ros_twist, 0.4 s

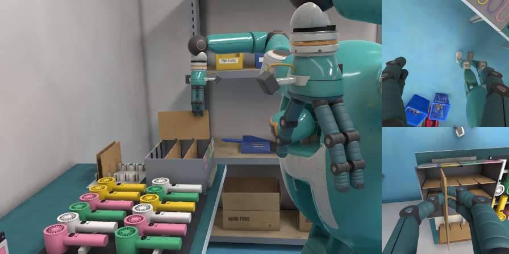R 196 -523 223, 7 7 -100, 50 86 10, 0, tips 0 -7 144, 12 7 146, -12 7 146. L 359 357 316, 0 0 -100, 0 -100 0, 126, tips 0 75 145, 12 -74 147, -12 -74 147. Base. Camera 687 801 497, -32 -92 -23, -94 34 -5

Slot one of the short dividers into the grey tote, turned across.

right_twist: {linear: {x: -0.010, y: -0.011, z: -0.017}, angular: {x: 0.01, y: -0.04, z: 0.02}}
right_gripper: {position: 0.000}
right_thumb: {thumb_x: 0.000, thumb_y: -0.003, thumb_z: 0.003}
right_index: {index_x: 0.000, index_y: 0.000, index_z: 0.000}
right_middle: {middle_x: 0.000, middle_y: 0.000, middle_z: 0.000}
left_twist: {linear: {x: 0.000, y: 0.000, z: 0.000}, angular: {x: 0.00, y: 0.00, z: 0.00}}
left_gripper: {position: 0.126}
left_thumb: {thumb_x: 0.000, thumb_y: 0.000, thumb_z: 0.000}
left_index: {index_x: 0.000, index_y: 0.000, index_z: 0.000}
left_middle: {middle_x: 0.000, middle_y: 0.000, middle_z: 0.000}
cmd_vel: {linear: {x: 0.000, y: 0.000}, angular: {z: 0.000}}
